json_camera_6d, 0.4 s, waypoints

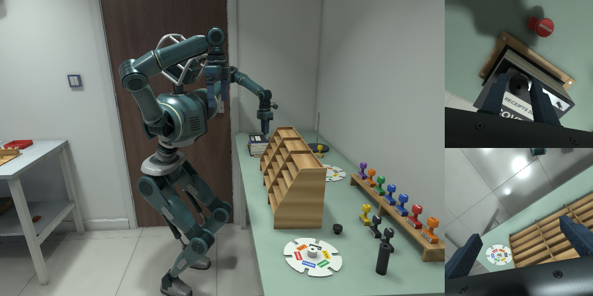R -14 -166 1008, 4 94 33, 35 -33 88, 110. L 251 -102 1697, 5 94 33, 37 29 -88, 33. Base. Camera 594, -4 -94 -33
{"right": {"position": [-0.014, -0.166, 1.008], "rotation": [-0.937, -0.080, 0.339, 0.346, -0.327, 0.880], "gripper": 0.110}, "left": {"position": [0.251, -0.102, 1.697], "rotation": [0.929, -0.165, 0.332, 0.367, 0.293, -0.883], "gripper": 0.033}, "base": [0.000, 0.000, 0.000]}

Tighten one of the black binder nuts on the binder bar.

{"right": {"position": [-0.014, -0.166, 1.008], "rotation": [-0.937, -0.080, 0.339, 0.346, -0.327, 0.880], "gripper": 0.110}, "left": {"position": [0.251, -0.102, 1.697], "rotation": [0.931, -0.163, 0.326, 0.361, 0.293, -0.885], "gripper": 0.017}, "base": [0.000, 0.000, 0.001]}
